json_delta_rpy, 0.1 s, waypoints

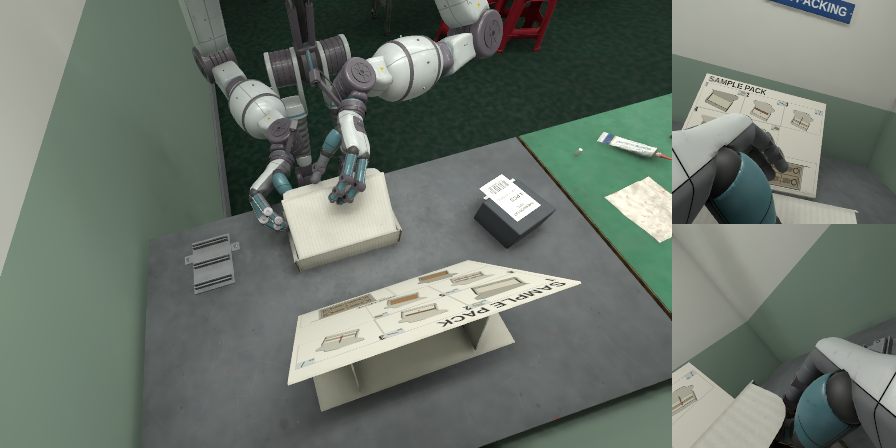R 502 -192 893, 94 24 -26, 28 -95 14, 0, tips 16 46 153, 25 66 154, 6 63 153. L 486 -82 963, 42 -68 -61, -91 -32 -27, 72, tips 19 -9 153, 30 -101 154, 6 -101 155. Base. Camera 888 -137 1489, -50 8 -86, 28 96 -8

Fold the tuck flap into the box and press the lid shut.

{"right": {"position": {"x": -0.3, "y": -0.9, "z": -0.9}, "rotation": {"roll": -0.3, "pitch": 0.3, "yaw": 0.3}, "thumb": {"thumb_x": 3.9, "thumb_y": 30.4, "thumb_z": -12.5}, "index": {"index_x": 3.7, "index_y": -19.6, "index_z": -8.7}, "middle": {"middle_x": 0.1, "middle_y": -3.9, "middle_z": -2.1}}, "left": {"position": {"x": 1.1, "y": -0.2, "z": -1.8}, "rotation": {"roll": 0.3, "pitch": -0.3, "yaw": 0.2}, "grip": 0.58, "thumb": {"thumb_x": -3.9, "thumb_y": -3.2, "thumb_z": 0.0}, "index": {"index_x": 0.0, "index_y": -0.1, "index_z": 0.3}, "middle": {"middle_x": 0.1, "middle_y": -0.3, "middle_z": 0.0}}, "base": {"forward": 0.2, "left": -0.3, "turn_left": 0.0}}
